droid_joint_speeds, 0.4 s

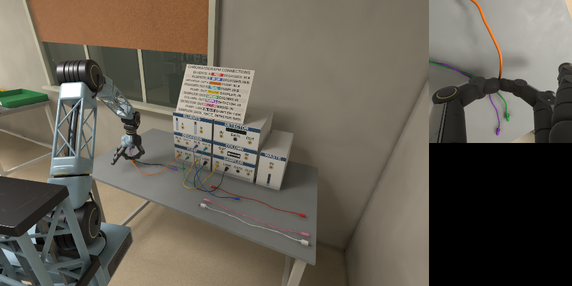R joints -19 34 -9 99 15 49 -119, 713 175 65, -3 9 -99, -51 86 10, 0, tips 0 -12 158, 30 107 171, 0 6 161, -30 99 174. Torso joints 394. Base. Camera -340 -492 774, 88 13 -45, 16 -99 4

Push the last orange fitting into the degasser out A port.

[-0.03, -0.16, -0.06, 0.25, -0.04, 0.03, 0.20, 1.00, 0.000, 0.004, -0.004, 0.000, -0.018, 0.010, 0.000, -0.006, -0.006, 0.000, -0.005, 0.003, 0.000, 0.000, 0.000, 0.000]
